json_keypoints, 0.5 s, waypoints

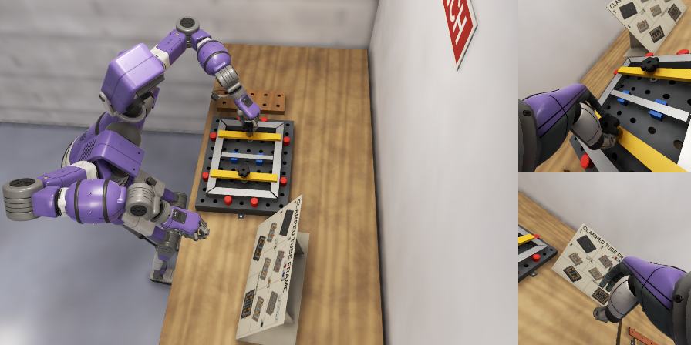R 350 -380 326, 0 0 -100, 100 0 0, 40, tips 15 19 124, 24 75 126, 7 75 126, -10 41 66. L 447 201 138, 0 0 -100, -86 50 0, 22, tips 15 -20 124, 16 -70 126, 7 -45 63, -10 -42 56. Base. Camera 640 -974 1529, -8 56 -82, 99 10 -2
{"right": {"points": [350.3, -379.6, 446.5, 319.7, -379.5, 326.6, 379.9, -379.5, 326.3], "thumb": [14.7, 19.4, 124.2], "index": [24.2, 74.7, 125.6], "middle": [6.6, 74.6, 125.5], "ring": [-9.8, 40.7, 65.5]}, "left": {"points": [447.3, 200.6, 258.5, 428.6, 211.3, 138.6, 465.2, 190.0, 138.4], "thumb": [15.3, -20.0, 124.3], "index": [15.6, -69.8, 125.6], "middle": [6.5, -44.8, 63.0], "ring": [-9.8, -42.4, 56.3]}, "base": [0.0, 0.0, 0.000]}

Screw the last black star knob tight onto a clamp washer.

{"right": {"points": [350.3, -379.5, 446.2, 319.7, -379.3, 326.4, 379.8, -379.4, 326.1], "thumb": [14.6, 19.5, 124.2], "middle": [6.5, 74.8, 125.5], "ring": [-9.9, 41.0, 65.3]}, "left": {"points": [448.6, 201.9, 249.4, 436.5, 208.8, 129.4, 460.1, 195.0, 129.4], "thumb": [17.3, -35.0, 121.3], "index": [17.3, -54.8, 122.1], "middle": [6.5, -44.8, 62.9], "ring": [-9.8, -43.4, 55.3]}, "base": [0.0, -0.2, 0.000]}
